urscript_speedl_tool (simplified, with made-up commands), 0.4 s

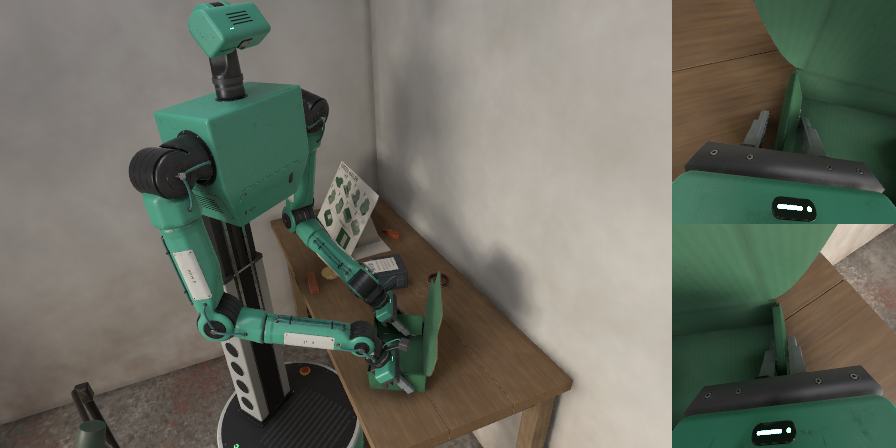R 110 995 814, 57 82 -9, -12 -2 -99, 12. L 134 986 1038, 60 80 -7, -12 0 -99, 45. Base. Camera 1016, -5 50 87, 100 9 0

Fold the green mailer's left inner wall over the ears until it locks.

right: speedl(in_tool([0.000, 0.000, 0.000, 0.00, 0.00, 0.00]), a=5)
right: rq_move(229)
left: speedl(in_tool([0.000, 0.000, 0.000, 0.00, 0.00, 0.00]), a=5)
left: rq_move(153)
set_base([0.000, 0.000, 0.000])
